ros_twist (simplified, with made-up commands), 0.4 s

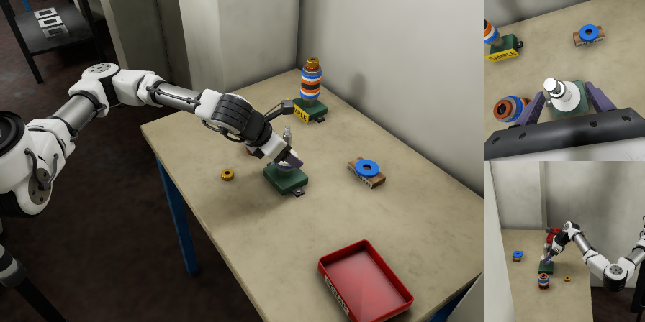R 777 -99 92, 62 -7 -78, -11 -99 0, 78. Base. Camera 307 -588 716, 41 59 -69, 80 -60 -4

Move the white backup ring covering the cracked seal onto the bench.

twist: {linear: {x: 0.001, y: -0.001, z: -0.001}, angular: {x: 0.00, y: 0.01, z: 0.00}}
gripper: {position: 0.044}
cmd_vel: {linear: {x: 0.000, y: 0.000}, angular: {z: 0.000}}
